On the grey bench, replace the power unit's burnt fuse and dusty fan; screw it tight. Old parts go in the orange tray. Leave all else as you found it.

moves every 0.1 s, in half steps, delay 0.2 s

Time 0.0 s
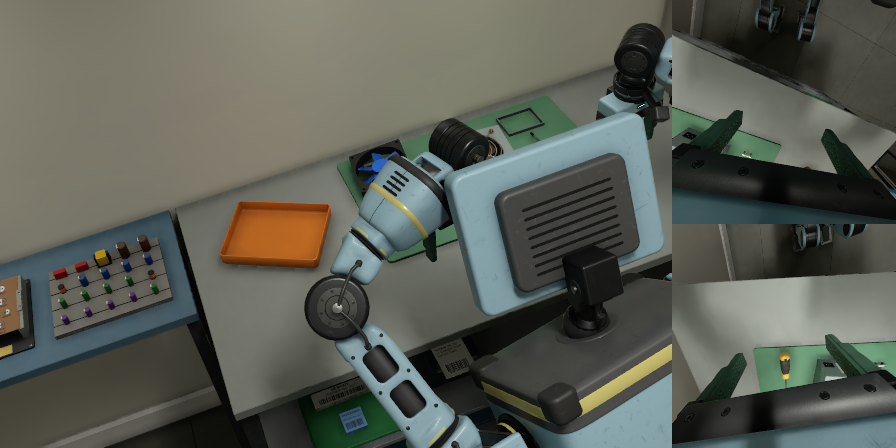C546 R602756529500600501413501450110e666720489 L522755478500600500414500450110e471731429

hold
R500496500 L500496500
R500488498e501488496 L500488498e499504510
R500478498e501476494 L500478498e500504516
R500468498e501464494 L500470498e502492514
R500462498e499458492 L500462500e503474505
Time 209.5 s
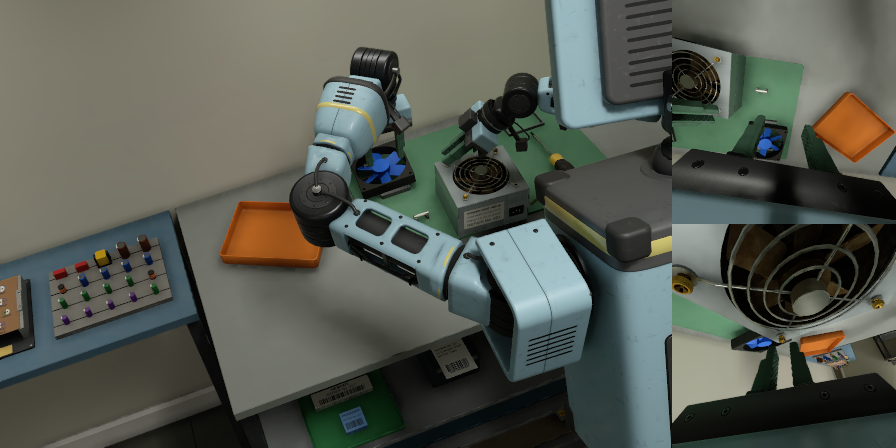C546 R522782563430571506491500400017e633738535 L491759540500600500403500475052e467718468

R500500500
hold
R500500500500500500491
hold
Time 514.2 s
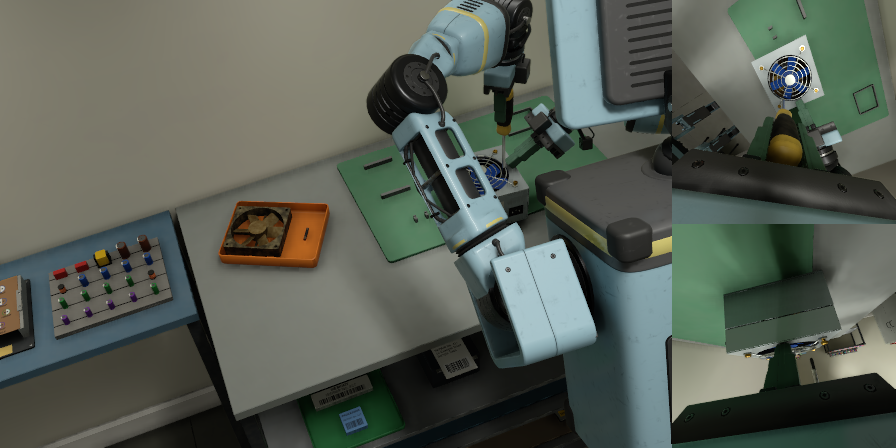C546 R555784558421559481524500403000e666755533 L551743546500600500523500597031e505678485

L509500495500482500500
hold
hold
hold
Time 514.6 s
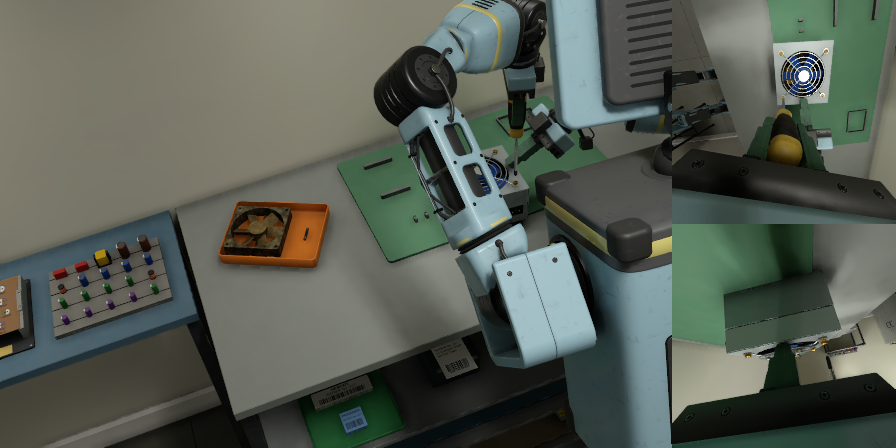C546 R555784558421559481524500403000e666755533 L554742543500600500502500600031e507675484

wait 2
L498510502
L498520502
L498520502
L498514502
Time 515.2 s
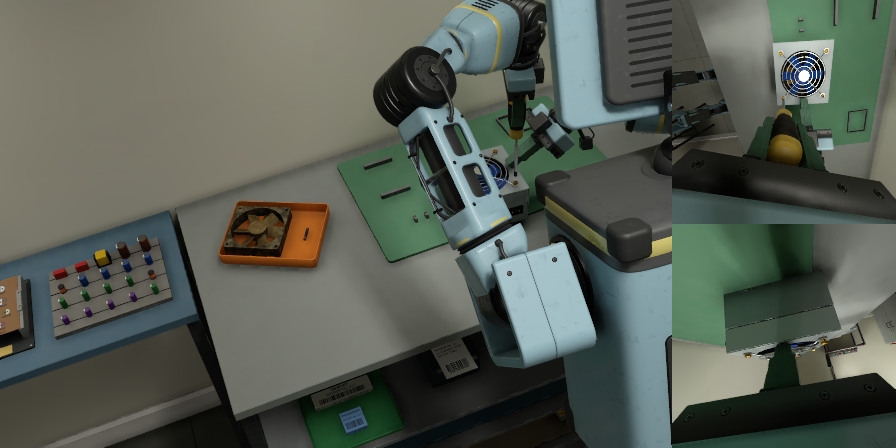C546 R555784558421559481524500403000e666755533 L554744543500600500502500600031e507676484

L500512502
L500512502
hold
hold
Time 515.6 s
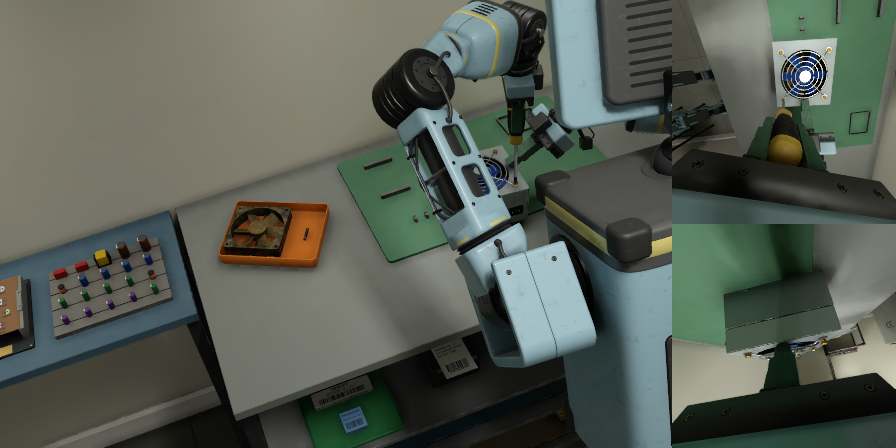C546 R555784558421559481524500403000e666755533 L554747543500600500502500600031e506677485

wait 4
L498508502500508500500
L499508504500548500500
L499508506502592500500
L501508506502614500500
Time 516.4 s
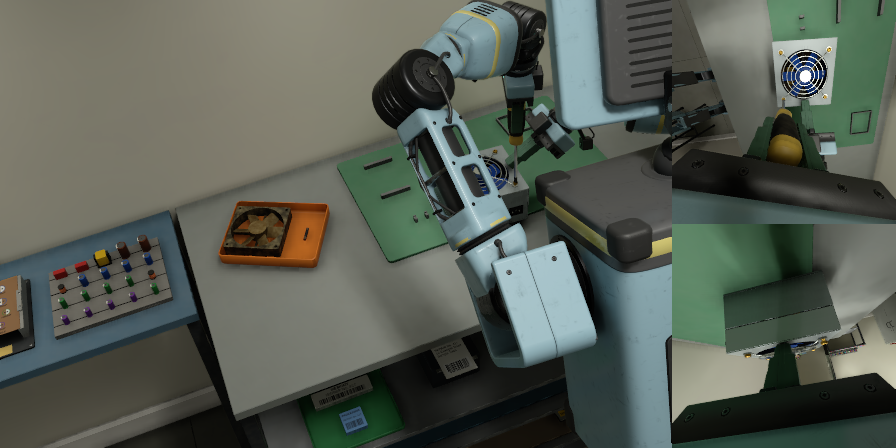C546 R555784558421559481524500403000e666755533 L554747543500600500505500600031e506677485

L501508508500620500500
L501508506500618500500e492528513
L501508506500618500500e493520507
L501508504502618500500
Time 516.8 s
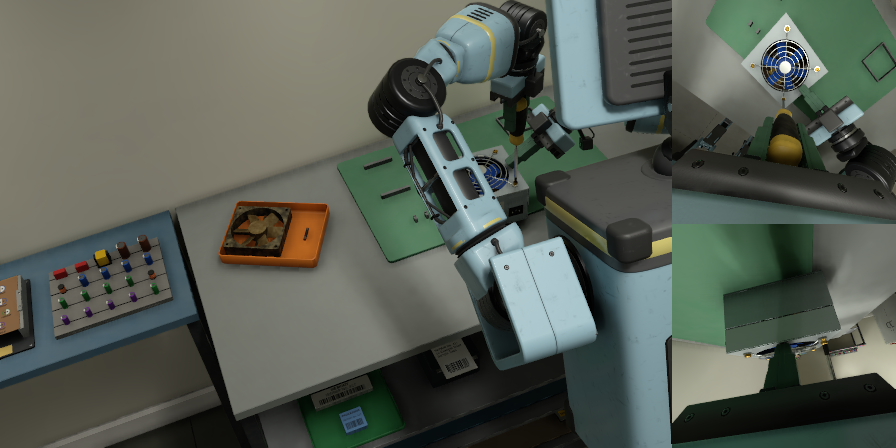C546 R555784558421559481524500403000e666755533 L555747544500600500573500568031e503683488

L504506503502620502500
L504506503502620502500
L502506502502620500500
L500506500500618500500
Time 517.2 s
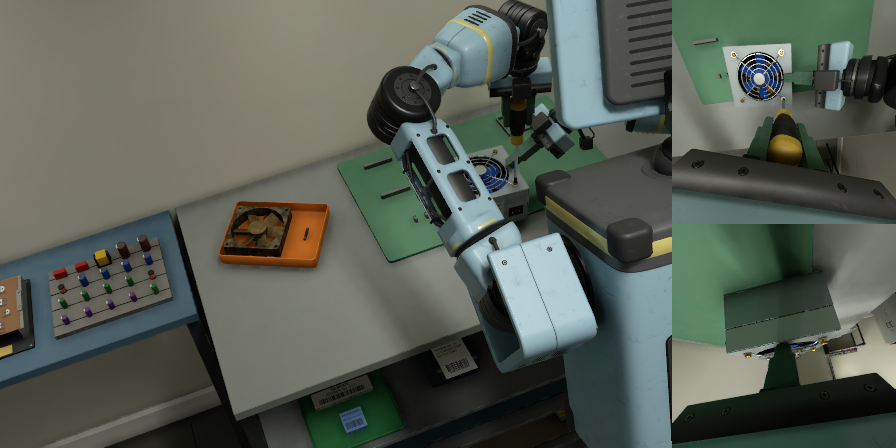C546 R555784558421559481524500403000e666755533 L556747545500600500599500487031e502688490

L500506500502618500500e493516503
L500506498502618500500
L500504498502618502500
L498504498502618502500
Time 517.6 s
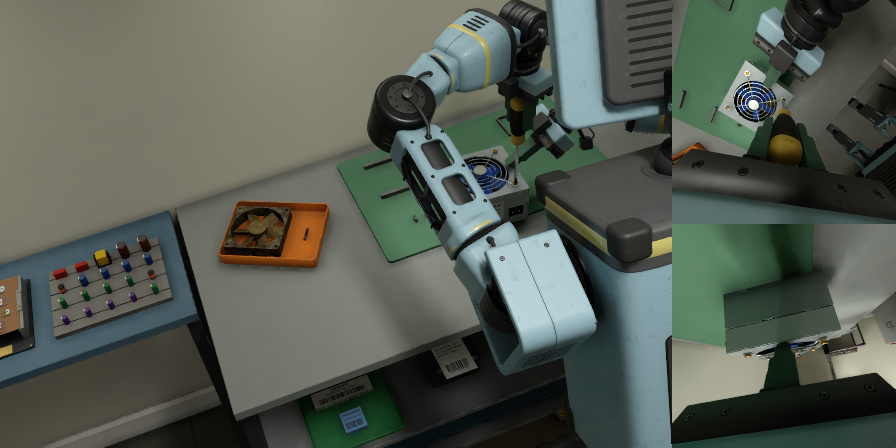C546 R555784558421559481524500403000e666755533 L557747544501600500553499415031e501693491

L496504499502618500500e492514503
L496504499502618500500
L496506499502620500500
L494504499502618500500
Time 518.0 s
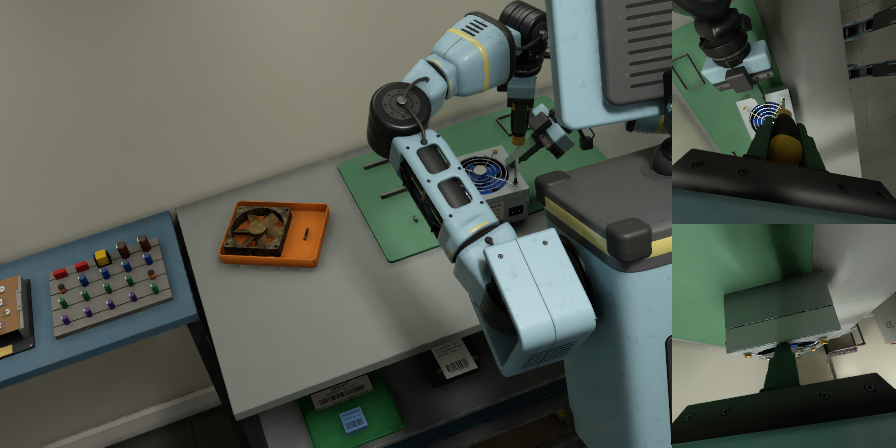C546 R555784558422559481524500403000e666755533 L557747543501600500457500410031e499697492

L494504499502620500500e490514499
L494504501502618500500
L493504503502610500500
L495504503502570500500
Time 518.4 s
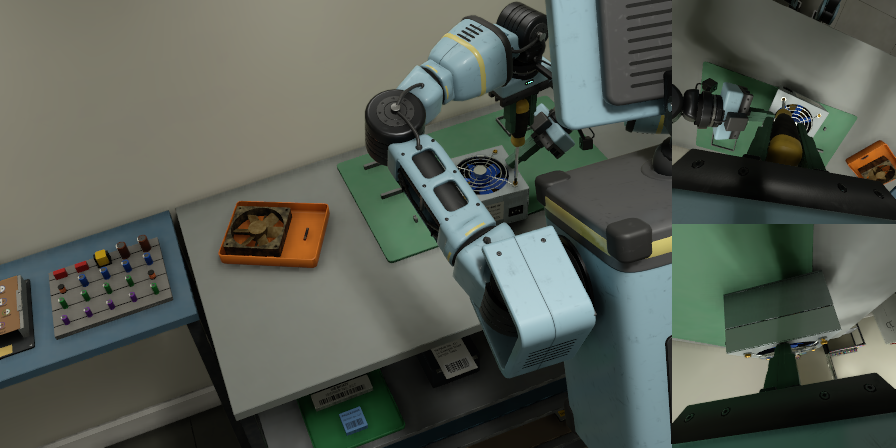C546 R555784558421559481524500403000e666755533 L556747542500600500406500465031e498700493

hold
hold
hold
L500500502
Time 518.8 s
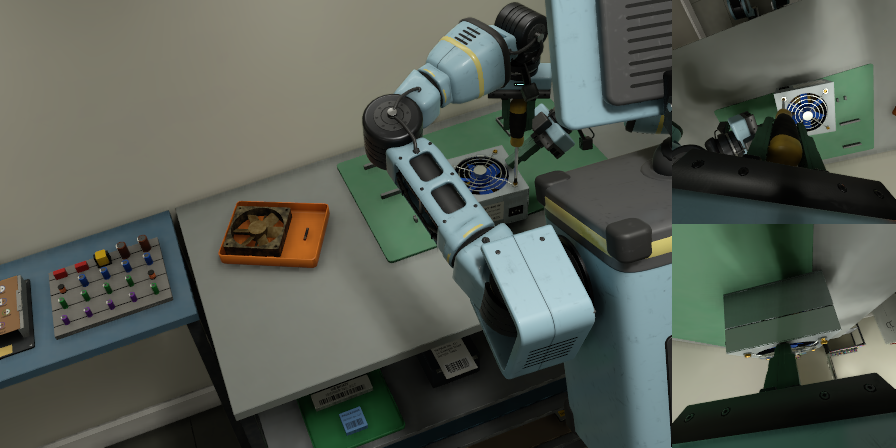C546 R555784558421559481524500403000e666755533 L555747542500600500402500518031e497702493

L500496502500492500500
L502496502500452500500
L504498503500408500500e505480497
L505500505500386500500
L503498505500382500500
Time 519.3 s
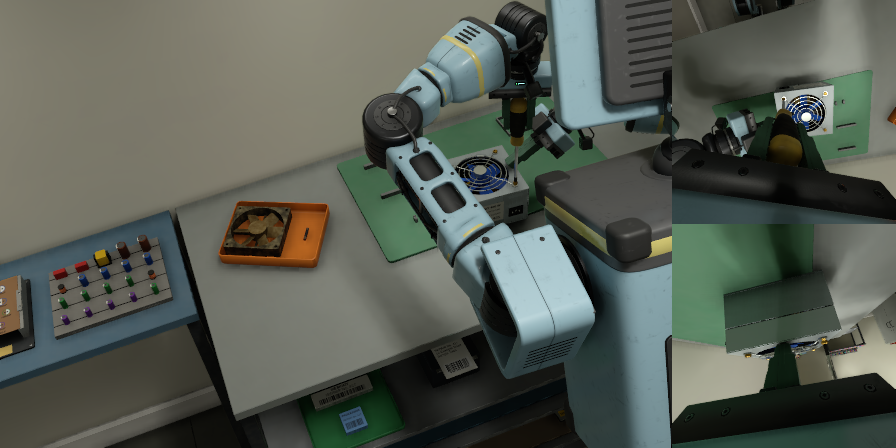C546 R555784558421559481524500403000e666755533 L556747542500600500400500502031e498702493

L503502505500384500500
L503500507500382500500
L501500508500382500500e508482499
L501500508500382500500e508478497
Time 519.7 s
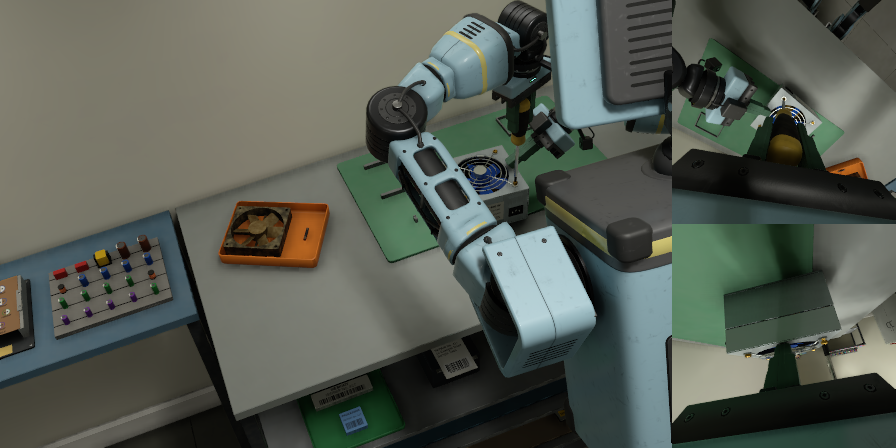C546 R555784558421559481524500403000e666755533 L557747543500600500442500419031e499698492

Re496500499 L499500508500382500500e509476495
L497500508500384500500e507478495
L495502505500382500500e503484494
L497500506502382500500
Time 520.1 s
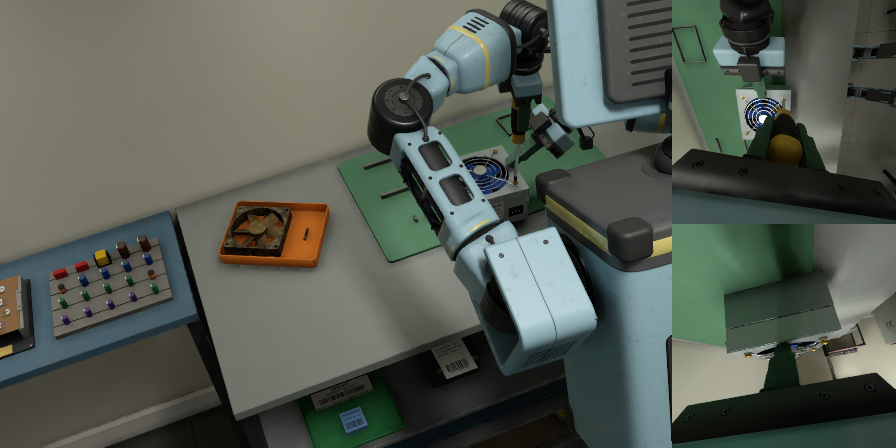C546 R555784558422559481524500403000e666754532 L557746544500600500515500401031e501694492

L495500505500382500500
L493500505500382502500e507474491
L493500503500384500500
L494500501502382500500
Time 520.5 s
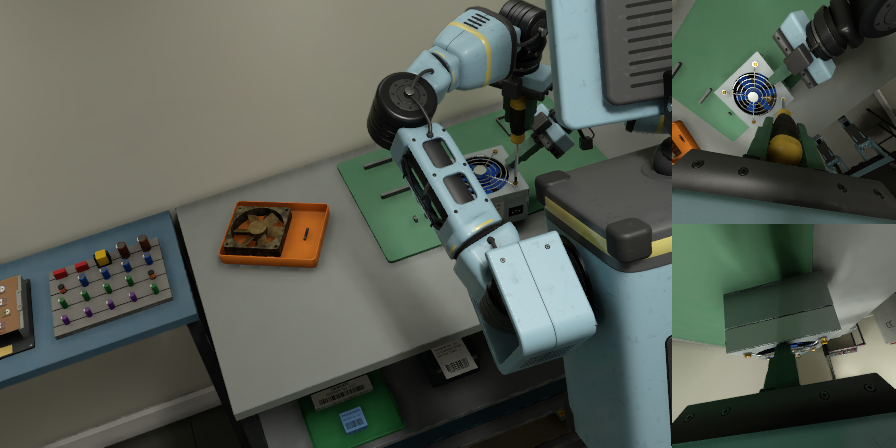C546 R555784558421559481524500403000e666755533 L556747545500600500586500450031e501690491

L494500501500382502500
L494502501500384500500e511472492
L496502499500384500500
L496500497500382500500
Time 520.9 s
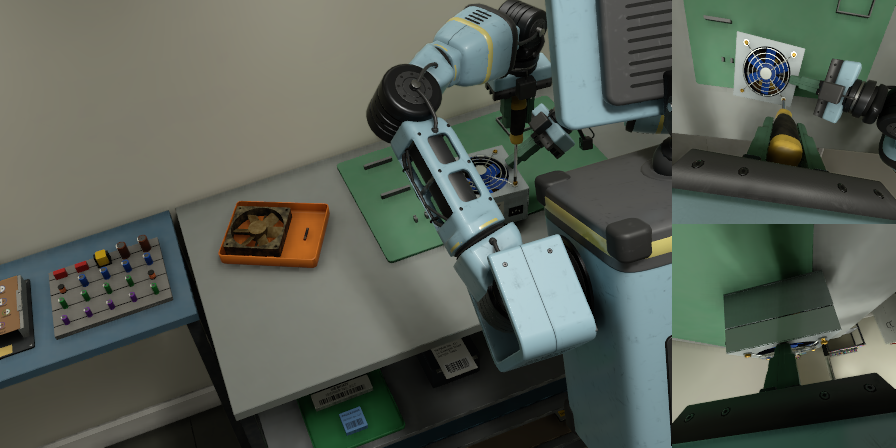C546 R555784558421559481524500403000e666755533 L555746545500600500594500535031e503685489

L497502495500382500500
L498500498500392500500e516470488
L498506500500432500500
L500510502500484502500
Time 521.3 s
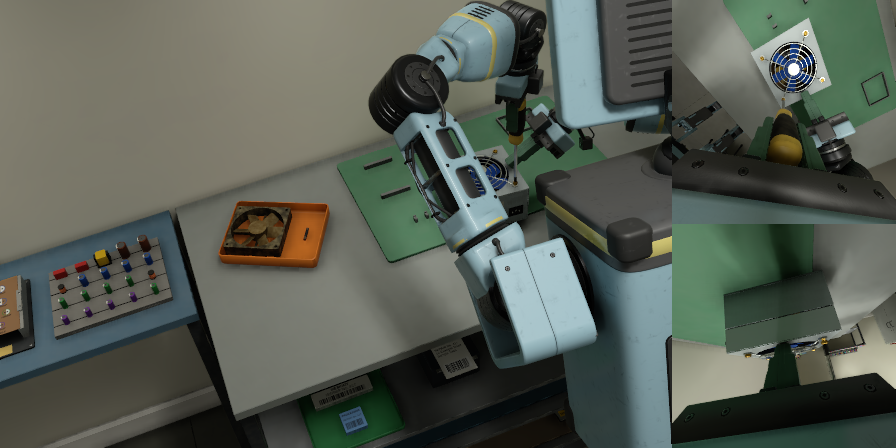C546 R555784558421559481524500403000e666755533 L554747544500600500523500597031e506678486

L499510504502544502500
L499508506502592500500
L499508508500616500500
L501508508500622500500
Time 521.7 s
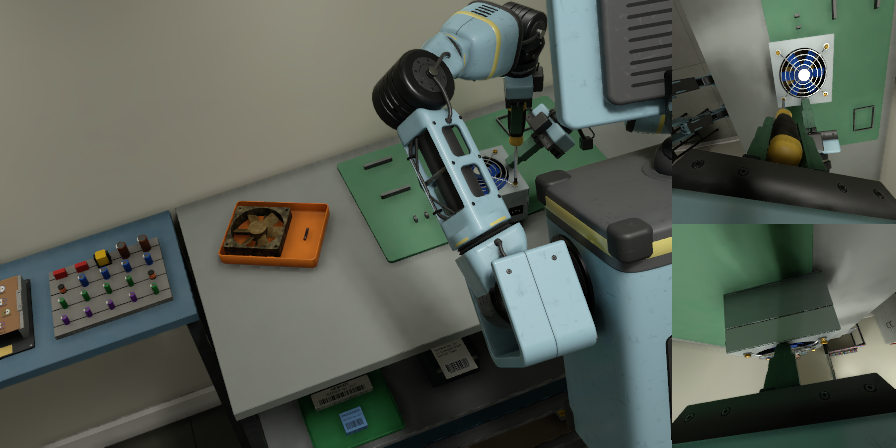C546 R555784558421559481524500403000e666755533 L554747543500600500517500599031e506678486

L501508508500620500500e490528511
L503508507502618500500e495522509
L503508505502620502500
L503508505502620500500
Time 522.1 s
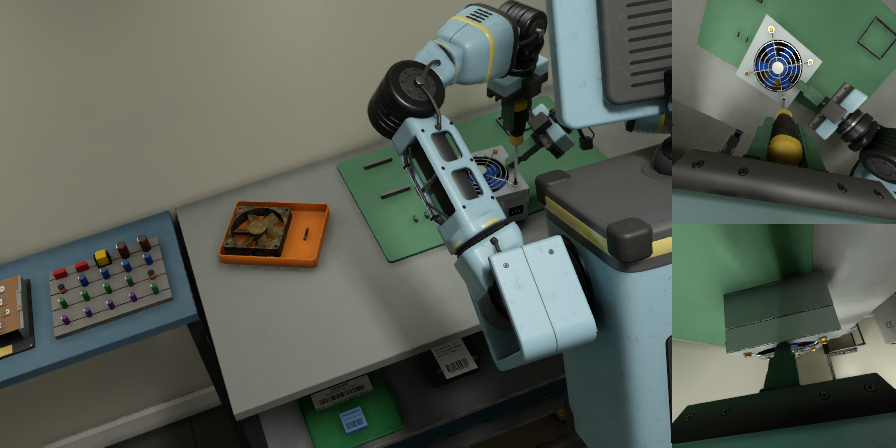C546 R555784558421559481524500403000e666755533 L555747545500600500591500541031e503685489

L502508502502620500500
L502508502502620500500
L502508500502620500500e495520507
L502508500502620500500e497518508
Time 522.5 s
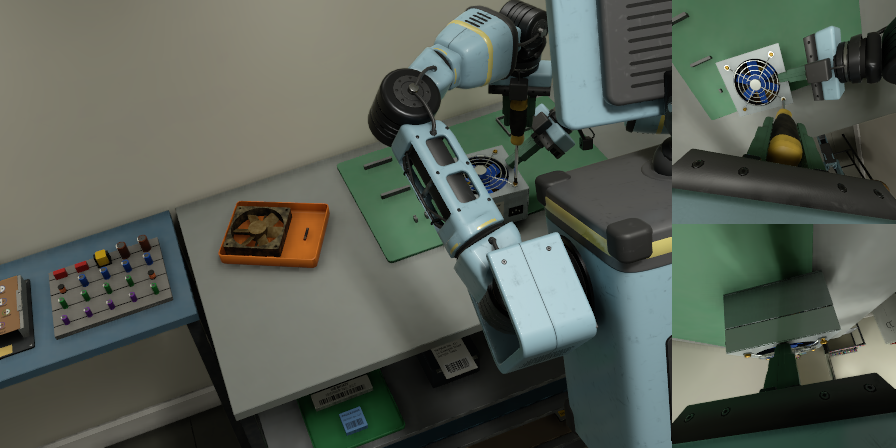C546 R555784558421559481524500403000e666755533 L556747545500600500594500466031e502690490

L500508500502620500500e493520505
L498508498502620500500e489524505
L498506498502620500500e491522505
L498506500502620500500
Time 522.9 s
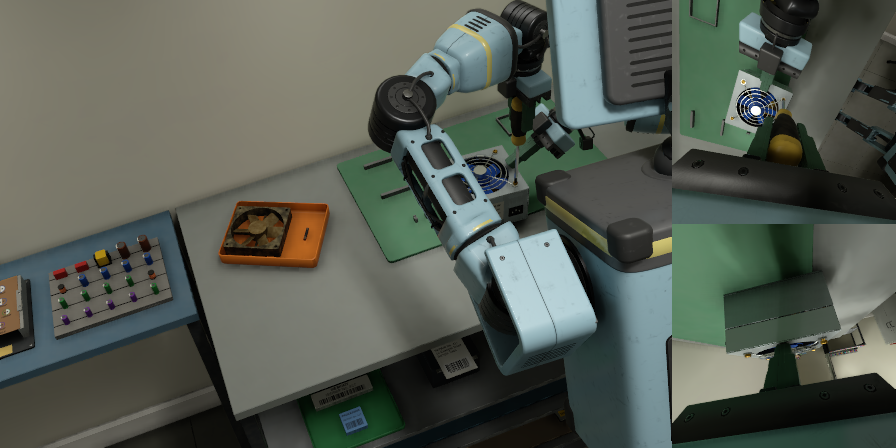C546 R555784558421559481524500403000e666755533 L557747544500600500533500406031e501693492

L496506499502620500500
L496506499502620500500
L494506499502622500500e492516501
L494506501502622500500
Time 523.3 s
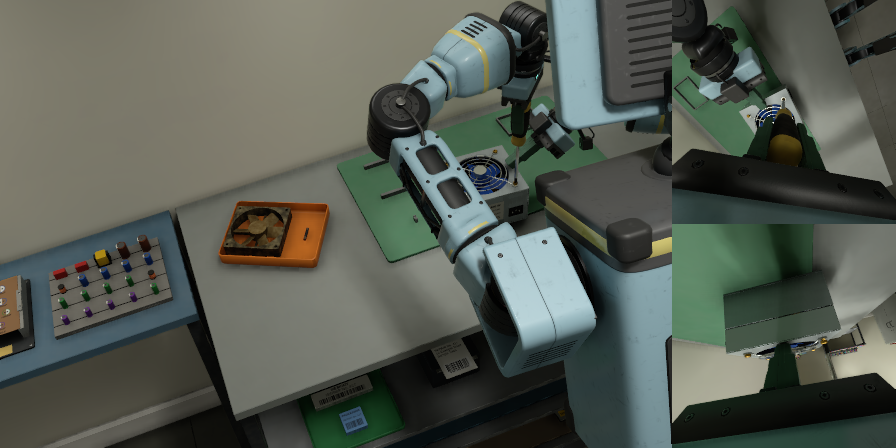C546 R555784558421559481524500403000e666755533 L557747543500600500448500414031e499698492

L492506501502620500500
L493506503502610500500
L495506503500570500500
L497506504500528500500
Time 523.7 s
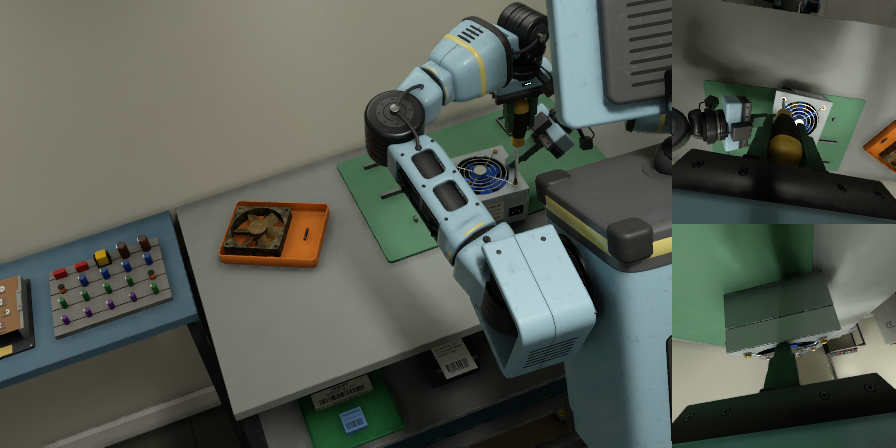C546 R555784558421559481524500403000e666754533 L556747542500600500401500487031e498701493

hold
hold
L497500504
L497496504500492500500e500490498
